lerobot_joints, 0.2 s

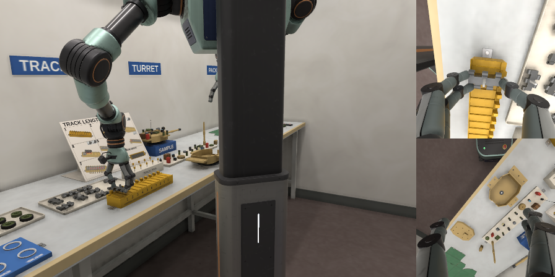R joints 43 -14 68 -11 -111 -85, 608 -126 338, 0 0 -100, 0 100 0, 126, tips 0 -75 146, 12 74 147, -12 74 147. L joints -44 37 105 31 -60 -121, 165 399 68, -2 -1 -100, 66 75 -2, 46, tips 0 32 145, 12 -36 147, -12 -28 146. Torso joints 945. Base. Camera -902 309 441, 96 -22 -20, -23 -97 -3
{"right_j1.pos": 42.7, "right_j2.pos": -13.7, "right_j3.pos": 68.1, "right_j4.pos": -10.8, "right_j5.pos": -111.4, "right_j6.pos": -84.6, "right_grip.pos": 100, "right_thumb_x.pos": 0.0, "right_thumb_y.pos": -74.9, "right_thumb_z.pos": 145.6, "right_index_x.pos": 11.5, "right_index_y.pos": 73.6, "right_index_z.pos": 146.7, "right_middle_x.pos": -11.5, "right_middle_y.pos": 73.6, "right_middle_z.pos": 146.7, "left_j1.pos": -43.8, "left_j2.pos": 37.0, "left_j3.pos": 104.9, "left_j4.pos": 31.2, "left_j5.pos": -59.7, "left_j6.pos": -121.0, "left_grip.pos": 37, "left_thumb_x.pos": 0.0, "left_thumb_y.pos": 31.8, "left_thumb_z.pos": 145.1, "left_index_x.pos": 11.5, "left_index_y.pos": -35.6, "left_index_z.pos": 147.2, "left_middle_x.pos": -11.5, "left_middle_y.pos": -27.8, "left_middle_z.pos": 146.2, "t1.pos": 945.0, "forward.pos": 0.0, "left.pos": 0.0, "turn_left.pos": 0.0}

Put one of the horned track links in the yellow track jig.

{"right_j1.pos": 42.7, "right_j2.pos": -13.7, "right_j3.pos": 68.1, "right_j4.pos": -10.8, "right_j5.pos": -111.4, "right_j6.pos": -84.6, "right_grip.pos": 100, "right_thumb_x.pos": 0.0, "right_thumb_y.pos": -74.9, "right_thumb_z.pos": 145.6, "right_index_x.pos": 11.5, "right_index_y.pos": 73.6, "right_index_z.pos": 146.8, "right_middle_x.pos": -11.5, "right_middle_y.pos": 73.6, "right_middle_z.pos": 146.8, "left_j1.pos": -42.8, "left_j2.pos": 35.7, "left_j3.pos": 103.9, "left_j4.pos": 30.3, "left_j5.pos": -60.6, "left_j6.pos": -121.9, "left_grip.pos": 25, "left_thumb_x.pos": 0.0, "left_thumb_y.pos": 21.9, "left_thumb_z.pos": 143.2, "left_index_x.pos": 11.5, "left_index_y.pos": -19.9, "left_index_z.pos": 144.7, "left_middle_x.pos": -11.5, "left_middle_y.pos": -26.6, "left_middle_z.pos": 145.9, "t1.pos": 945.0, "forward.pos": 0.0, "left.pos": -0.1, "turn_left.pos": 0.0}
